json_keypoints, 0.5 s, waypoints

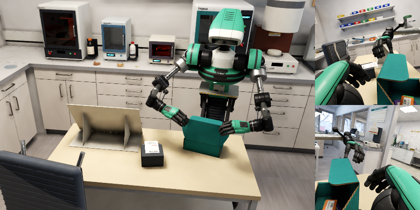R 546 -163 1026, -15 63 -76, 58 68 45, 49, tips 15 15 124, 21 78 125, 5 79 125, -13 79 122, -28 81 109. L 575 78 1026, -27 -59 -76, -44 78 -45, 49, tips 15 -15 124, 21 -79 125, 4 -79 125, -12 -79 121, -28 -81 109. Base. Camera 1925 39 1818, -87 -23 -45, -27 96 3
{"right": {"points": [564.0, -239.1, 1116.7, 525.4, -186.5, 1010.3, 565.8, -139.6, 1041.3], "thumb": [15.1, 14.5, 124.1], "index": [20.9, 78.4, 125.4], "middle": [4.5, 79.1, 125.2], "ring": [-12.6, 79.2, 121.7], "little": [-27.7, 81.2, 108.9]}, "left": {"points": [607.7, 149.3, 1116.7, 559.8, 104.9, 1010.2, 590.1, 51.1, 1041.5], "thumb": [15.1, -14.8, 124.4], "index": [20.9, -78.8, 125.4], "middle": [4.4, -79.2, 125.0], "ring": [-12.3, -79.1, 121.1], "little": [-27.8, -81.5, 108.9]}, "base": [0.0, 0.0, 0.000]}

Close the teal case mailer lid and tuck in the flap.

{"right": {"points": [559.6, -235.0, 1115.7, 522.5, -181.4, 1009.2, 564.1, -135.6, 1040.3], "thumb": [15.3, 14.8, 123.9], "index": [20.8, 77.7, 125.2], "ring": [-12.6, 79.0, 121.5], "little": [-27.8, 81.3, 108.9]}, "left": {"points": [599.7, 148.9, 1116.1, 553.1, 103.1, 1009.7, 585.0, 50.3, 1040.9], "thumb": [15.2, -15.0, 123.9], "index": [20.9, -79.4, 125.6], "middle": [4.4, -79.1, 125.1], "ring": [-12.3, -79.6, 121.1], "little": [-27.8, -81.0, 108.7]}, "base": [0.0, -0.1, 0.000]}
